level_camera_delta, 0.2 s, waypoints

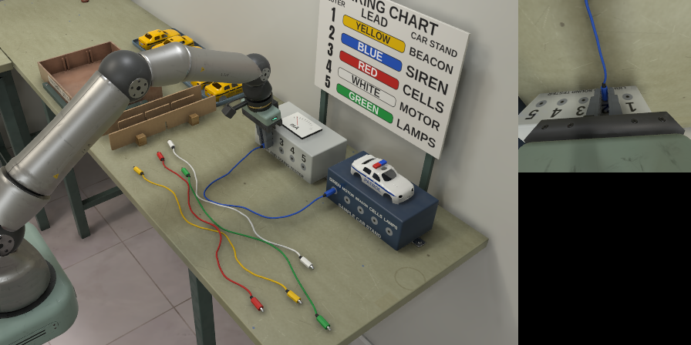R 15 867 1227, 13 99 9, -59 0 80, 12. Camera 919, 0 62 78, 100 0 0

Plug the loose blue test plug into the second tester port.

R499500500500500500512
